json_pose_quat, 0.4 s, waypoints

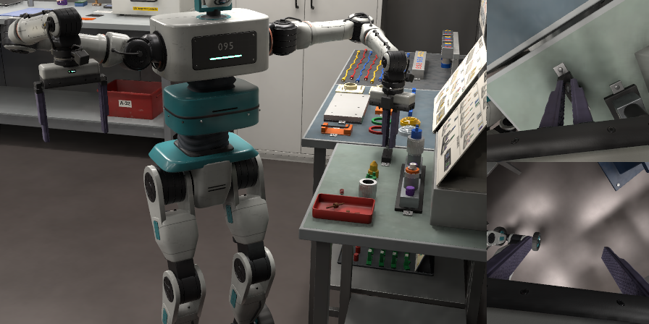R 342 -487 246, 0 0 -100, 0 -100 0, 128. L 316 476 44, 0 0 -100, 90 45 0, 12. Base. Camera 1883 -815 771, -83 42 -37, 45 89 -1
{"right": {"position": [0.342, -0.487, 0.246], "rotation": [0.000, -1.000, 0.000, 0.000], "gripper": 0.128}, "left": {"position": [0.316, 0.476, 0.044], "rotation": [0.001, 0.527, 0.850, 0.001], "gripper": 0.012}, "base": [0.000, 0.000, 0.000]}

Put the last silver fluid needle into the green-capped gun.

{"left": {"position": [0.317, 0.475, 0.069], "gripper": 0.000}}
